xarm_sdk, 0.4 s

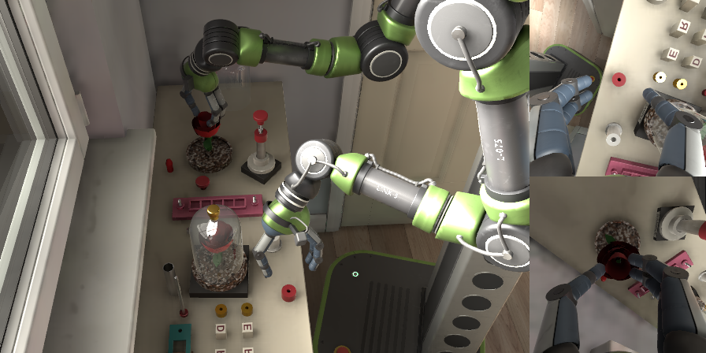R 569 -76 881, -2 1 -100, -93 36 2, 32, tips 0 -26 145, 12 23 146, -12 24 147. L 291 260 832, -15 27 -95, 88 48 0, 71, tips 0 45 145, 12 -44 147, -12 -44 147. Base. Camera 181 893 1795, 16 -65 -74, -97 -24 -1
right.set_servo_cartesian([569.1, -76.2, 880.8, 178.8, -0.1, -111.0])
right.set_gripper_position(216)
right.move_thumb(0.0, -26.0, 145.3)
right.move_index(11.5, 22.6, 146.5)
right.move_middle(-11.5, 23.7, 146.6)
left.set_servo_cartesian([290.9, 259.7, 832.3, 180.0, -17.7, 118.6])
left.set_gripper_position(481)
left.move_thumb(0.0, 44.8, 145.4)
left.move_index(11.5, -43.7, 146.7)
left.move_middle(-11.5, -43.6, 146.8)
base.move(0.0, 0.0, 0.0)

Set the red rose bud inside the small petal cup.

right.set_servo_cartesian([569.0, -76.0, 884.2, 178.8, -0.1, -111.0])
right.set_gripper_position(260)
right.move_thumb(0.0, -28.4, 145.4)
right.move_index(11.5, 26.9, 146.5)
right.move_middle(-11.5, 27.9, 146.6)
left.set_servo_cartesian([291.0, 259.7, 832.3, 179.9, -17.7, 118.6])
left.set_gripper_position(483)
left.move_thumb(0.0, 44.6, 145.4)
left.move_index(11.5, -44.1, 146.7)
left.move_middle(-11.5, -44.0, 146.8)
